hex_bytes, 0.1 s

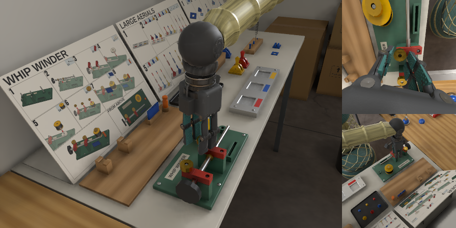R 45 434 551, 0 100 0, 65 0 -76, 37. Camera 537, -3 55 84, 100 5 0

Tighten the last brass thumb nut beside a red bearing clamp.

8287FC8008008008009E0
